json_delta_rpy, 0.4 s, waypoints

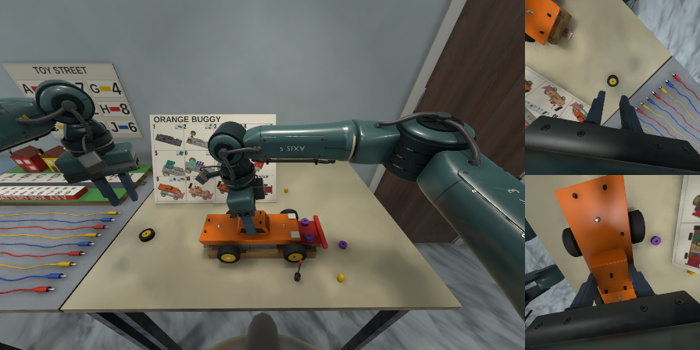R 407 27 97, 1 -15 -99, 100 1 1, 53. L 419 320 160, 0 0 -100, -44 90 0, 27. Base. Head 0 35. Camera 117 0 434, 82 0 -57, 0 -100 0

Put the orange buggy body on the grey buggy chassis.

{"right": {"position": {"x": 0.0, "y": -1.0, "z": 0.0}, "grip": 0.59}, "left": {"position": {"x": 0.1, "y": 0.0, "z": -0.2}}, "head": {"pan": 0.2, "tilt": 0.0}}
